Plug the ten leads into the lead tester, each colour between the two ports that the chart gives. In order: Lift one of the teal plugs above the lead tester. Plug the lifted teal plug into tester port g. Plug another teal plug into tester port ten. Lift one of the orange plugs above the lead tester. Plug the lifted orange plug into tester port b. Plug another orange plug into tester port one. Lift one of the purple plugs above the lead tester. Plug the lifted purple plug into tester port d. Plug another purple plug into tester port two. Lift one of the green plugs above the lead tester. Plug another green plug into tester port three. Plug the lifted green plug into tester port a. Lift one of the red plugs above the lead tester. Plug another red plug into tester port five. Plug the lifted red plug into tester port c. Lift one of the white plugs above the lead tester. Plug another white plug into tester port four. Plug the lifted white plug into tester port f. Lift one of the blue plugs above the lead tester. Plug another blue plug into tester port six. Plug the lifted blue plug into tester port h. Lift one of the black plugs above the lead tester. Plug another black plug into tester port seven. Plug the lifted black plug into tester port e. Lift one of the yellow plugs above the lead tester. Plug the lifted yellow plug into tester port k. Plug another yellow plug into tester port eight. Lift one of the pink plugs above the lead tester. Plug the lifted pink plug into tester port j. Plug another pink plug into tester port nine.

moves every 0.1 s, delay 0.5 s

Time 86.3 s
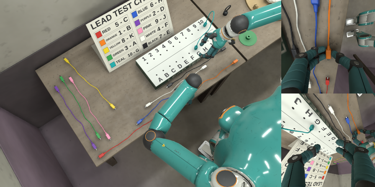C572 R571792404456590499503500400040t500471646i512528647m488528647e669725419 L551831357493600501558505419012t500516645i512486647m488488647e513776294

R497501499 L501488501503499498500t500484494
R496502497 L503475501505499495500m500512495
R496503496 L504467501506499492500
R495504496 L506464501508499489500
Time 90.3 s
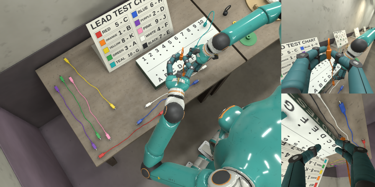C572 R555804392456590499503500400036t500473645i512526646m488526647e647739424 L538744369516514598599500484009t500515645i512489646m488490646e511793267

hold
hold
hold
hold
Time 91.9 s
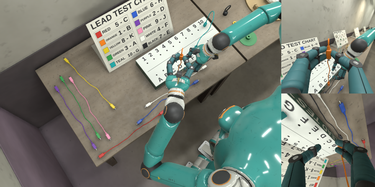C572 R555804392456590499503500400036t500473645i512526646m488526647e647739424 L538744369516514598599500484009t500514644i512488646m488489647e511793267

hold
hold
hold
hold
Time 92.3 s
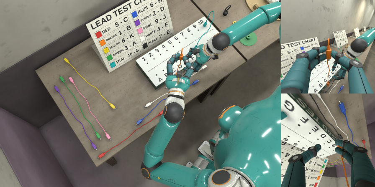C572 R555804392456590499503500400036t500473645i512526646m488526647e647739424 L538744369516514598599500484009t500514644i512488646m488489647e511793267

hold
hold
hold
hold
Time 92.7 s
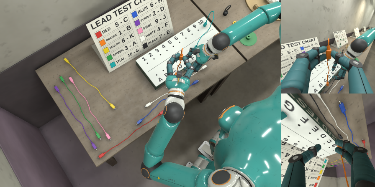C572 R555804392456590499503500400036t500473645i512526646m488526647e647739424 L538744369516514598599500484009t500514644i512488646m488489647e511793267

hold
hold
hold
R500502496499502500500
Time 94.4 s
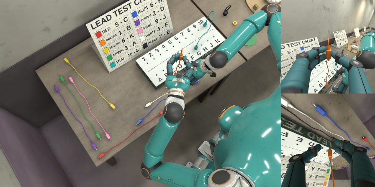C572 R554811378458591508477498403034t500474645i512525646m488525647e634749423 L538744369516514598599500484009t500514644i512488646m488489647e511793267

R485500503499495501500t500504499i500497499m500497499
R479500505499494501500t500503500i500497500m500497500
R479501505500495501500i500498500m500498500
R481500504500497501500t500507498i500495499m500495499
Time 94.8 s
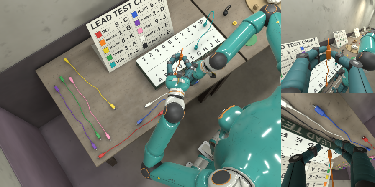C572 R554811378459591508477498403034t500474645i512525646m488525647e634749423 L538744369516514598599500484009t500514644i512488646m488489647e511793267

R486500502t500501500i500499500m500499500
R492500501t500505498i500496499m500496499
R496500501t500500501i500499501m500499501
Rt500502500i500498500m500498500
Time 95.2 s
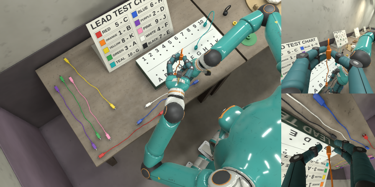C572 R547811380457590504484497401029t500476645i512523646m488523646e631749422 L538744369516514598599500484009t500514644i512488646m488489647e511793267

R500500500t500508498i500494499m500494499
Rt500500501i500499500m500499500
Rt500504499i500496499m500496499
Rt500501502i500498501m500497501
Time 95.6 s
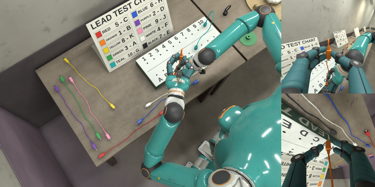C572 R541811380457590503486497401022t500481644i512520646m488520646e627749421 L538744369516514598599500484009t500514644i512488646m488489647e511793267

Ri500497501m500497501
Rt500502501i500497501m500497501
Rt500504500i500496500m500496500
Rt500501500i500495500m500495500
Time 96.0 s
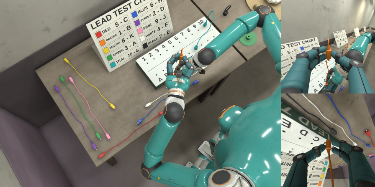C572 R541811380457590503485497401016t500484644i512517646m488517646e627749421 L538744369516514598599500484009t500514644i512488646m488489647e511793267

Ri500499500m500499500
Rt500507497i500496498m500495498
Rt500514494i500493497m500491496
Rt500517492i500489495m500488494
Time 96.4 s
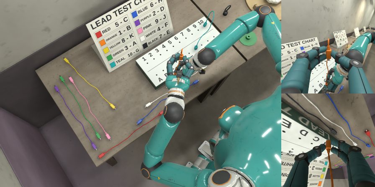C572 R541811380457590503485497401011t500486646i512514647m488514647e627749421 L538744369516514598599500484009t500514644i512488646m488489647e511793267

Rt500513494m500487494
Rt500512494m500484493
Ri500496498
R498500502500499500500i500497499 L498501501
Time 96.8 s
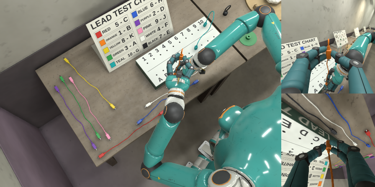C572 R541811380457590503485497401007t500488645i512511646m488513647e627749421 L538744369516514598599500484009t500514644i512488646m488489647e511793267

R495499504500498499500 L494503503500499500500
R489498507500495499500 L488507505
R482496510500493499500 L483510508501499500500
R477495514500492498500 L478514511500498500500
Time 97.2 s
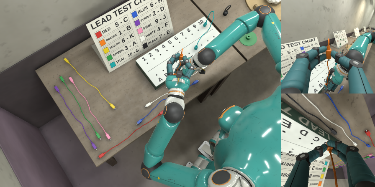C572 R541811380457590503485497401002t500490644i512506644m488513647e627749421 L538744369516514598599500484009t500514644i512488646m488489647e511793267

R473495516500490497500 L475516513500498500500
R472495517500490497500 L473518514500498500500
R471494517500490498500 L473518514500497500500
R472497517500490498500m500483493 L474518513
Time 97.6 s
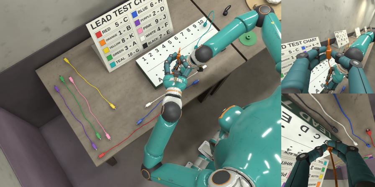C572 R538811383458591501491497401002t500490644i512506644m488513647e626749421 L534746370515514598599500485009t500514644i512488646m488489647e511794266

R472502517500489498500 L474517513500498500500
R472505517500489498500 L472517513500498500500
R473507517500490497500 L473516513500498500500
R477508515500491497500 L477514511500498500500
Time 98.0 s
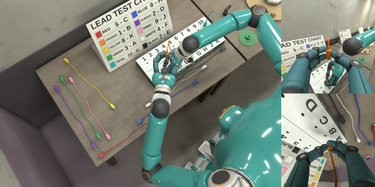C572 R526809389462592495504497400002t500490644i512506644m488513647e619747419 L523753376512514598599500488009t500514644i512488646m488489647e512795264

R481507511500493499500 L482511508500498500500
R487504508501495500500 L487508506
R492502506501497500500 L492505504500499500500
R496501503 L496502502
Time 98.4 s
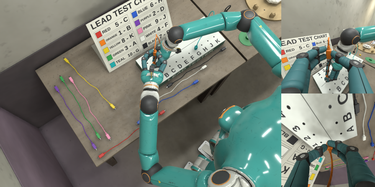C572 R514810396467594489520496402002t500490644i512506644m488513647e609748415 L511760382509514599600500491009t500514644i512488646m488489647e512795263

Rt500512495i500498500m500482492
hold
L500500500
hold
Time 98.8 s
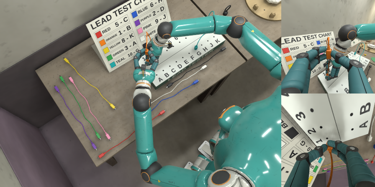C572 R507812401470594486530495405002t500490644i512506644m488513647e599751409 L504765385507514599600500493009t500514644i512488646m488489647e511794264

R501501501500500498500
R502502502500500495500
R502502501499500494500
R502502501499500495500
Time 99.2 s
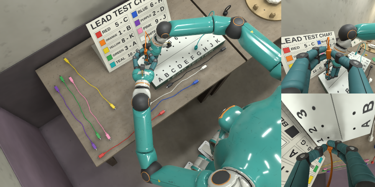C572 R506813401470594486530495405002t500490644i512506644m488513647e598751408 L503765385506514599600500493009t500514644i512488646m488489647e511794264

R501501500500500497500
hold
hold
hold
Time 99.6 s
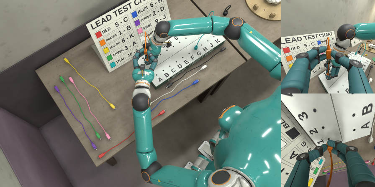C572 R507813401473595486530494405002t500490644i512506645m488513647e597751407 L503765385506514599600500493009t500514644i512488646m488489647e511794264

R499501500
R499503500
R500504500
R500504499
R499505499
hold
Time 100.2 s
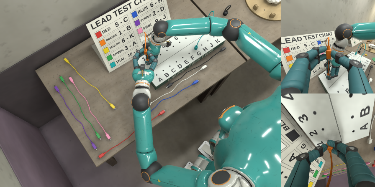C572 R507814402478596485530492405002t500490644i512506645m488513647e594750405 L503765385506514599600500493009t500514644i512488646m488489647e511794264

hold
hold
R500504499
R499506499
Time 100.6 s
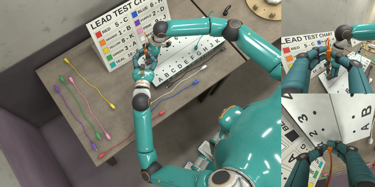C572 R507815402478596485530492405002t500490644i512506645m488513647e594751405 L503765385506514599600500493009t500514644i512488646m488489647e511794264

R499507499i500499500m500481491
R499508499
R500509500
R500509499e499501500
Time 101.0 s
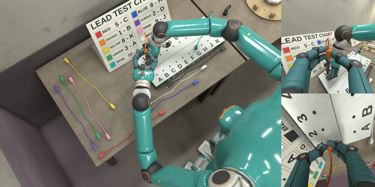C572 R507815401478596485530492405002t500490644i512506644m488513647e594751405 L503765385506514599600500493009t500514644i512488646m488489647e511794264

hold
R499506499 L499499500
hold
Rm500482492
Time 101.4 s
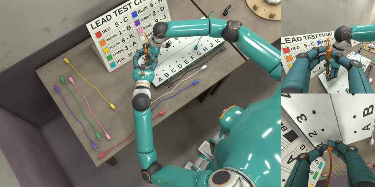C572 R507816401478596486530493405002t500490644i512506644m488513646e594752405 L503765385506514599600500493009t500514644i512488646m488489647e511794264

hold
R499507499
R499508499
hold
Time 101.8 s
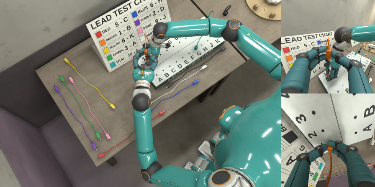C572 R507817401478596485530492405002t500491644i512506644m488513646e594751405 L503765385506514599600500493009t500514644i512488646m488489647e511795264

R499507499
R499505499
R499502499
R499499499
R499497499
Rt500511495m500481491
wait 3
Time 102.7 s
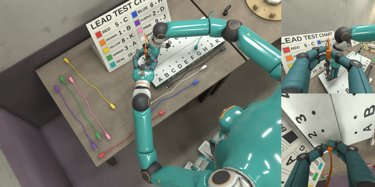C572 R507817401478596485530492405002t500491644i512506645m488513646e594751405 L503765385506514599600500493009t500514644i512488646m488489647e511795264

R499496500
R499495500
hold
hold
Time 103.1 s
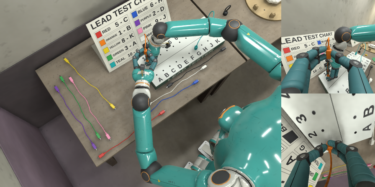C572 R507816401478597486530492405002t500490645i512506645m488513646e594751405 L503765385506514599600500493009t500514644i512488646m488489647e511795264

hold
hold
R499499500
R500500500
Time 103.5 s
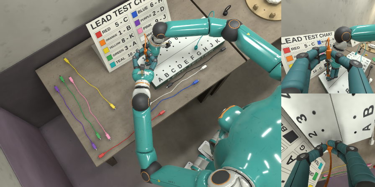C572 R507816401479597486530492405002t500490645i512506645m488513646e594751405 L503765385506514599600500493009t500514644i512488646m488489647e511794264

R500501500
hold
hold
R500499499
R500497499
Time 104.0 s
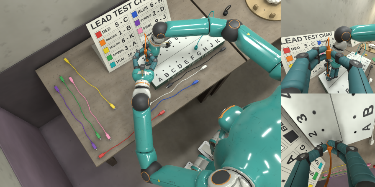C572 R507816401478597486530492405002t500490645i512506645m488513646e594751405 L503765385506514599600500493009t500514644i512488646m488489647e511794264

R500496499
R500495500
hold
hold
hold
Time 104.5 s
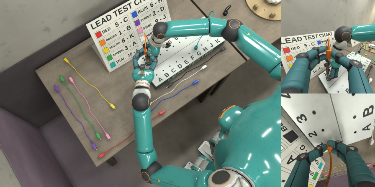C572 R507816401478596485530492405002t500490645i512506645m488513646e594751405 L503765385506514599600500493009t500514644i512488646m488489647e511794264

R500498499
hold
Ri500499500
hold
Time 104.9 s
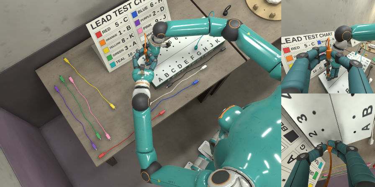C572 R507815401478597486530492405002t500490645i512506645m488513646e594751405 L503765385506514599600500493009t500514644i512488646m488489647e511794264

R501503501
R501505501
R500506500
R500508499
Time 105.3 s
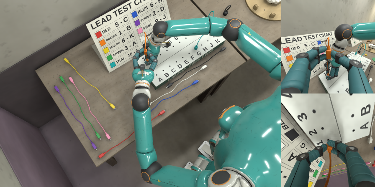C572 R507814401478596485530492405002t500490645i512506645m488513646e594750405 L503765385506514599600500494009t500514644i512488646m488489647e511794264

R501510499
R501512500
R501513500m500483493
R501514499t500514493i500494496m500488496
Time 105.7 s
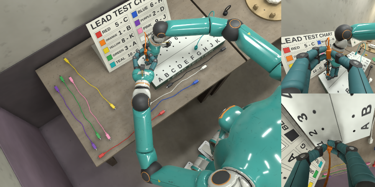C572 R507814401478596485530492405002t500490645i512506645m488512646e594750405 L503765385506514599600500493009t500514644i512488646m488489647e511794264

hold
hold
Ri500497499m500485494
hold
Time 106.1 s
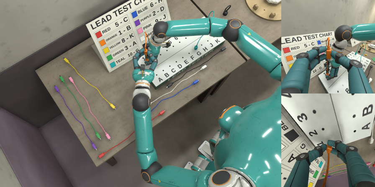C572 R507815402477596485530493405002t500489645i512506645m488511645e594751405 L503765385506514599600500493009t500514644i512488646m488489647e511794264

Rt500511495i500497499
R500503500500500501500t500514493i500495498m500482492
R501502499502500507500t500517492i500493497m500479491
R503501499504500511500t500518491m500479490
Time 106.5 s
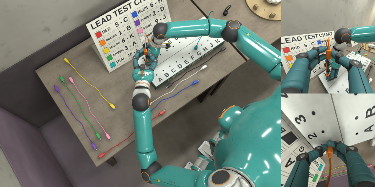C572 R507818402478596485530492405000t500491644i512504643m488513646e594752405 L503765385506514599600500493009t500514644i512488646m488489647e511795264

R502501499503500508500i500492497
Rt500517491
R499502499500500501500
R499504500i500493497m500478489
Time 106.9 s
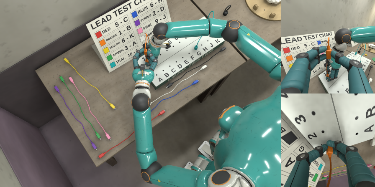C572 R507818402476596486530493405000t500491643i512504643m488512646e594752405 L503765385506514599600500493009t500514644i512488646m488489647e511794264

R498505500
R498506499
R498507499
R499508499
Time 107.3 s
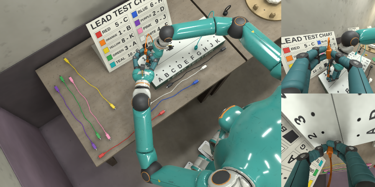C572 R508818401467594489530499405000t500492644i512504644m488513646e601753410 L503765385506514599600500493009t500514644i512488646m488489647e511794264

hold
hold
Ri500495498m500477489
R498504499
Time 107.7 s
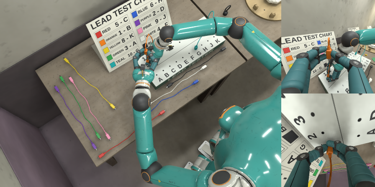C572 R508818401467594489530500405000t500492644i512503643m488512646e601753410 L503765385506514599600500493009t500514644i512488646m488489647e511794264

R498502500t500513494i500496499m500482492
Rt500504499i500499500m500494498
Rt500499500i500501500m500501500
Rt500498500i500502500m500502500
Rt500497500i500504500m500503500
Rt500496500i500505501m500503500
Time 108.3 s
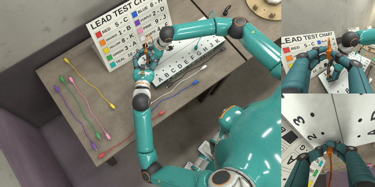C572 R508819401467594489530500405000t500492644i512503643m488512646e601754410 L503765385506514599600500493009t500514644i512488646m488489647e511795264

R499501499t500493501i500512503m500504500
Ri500515504
Ri500517505m500501500
Ri500516504
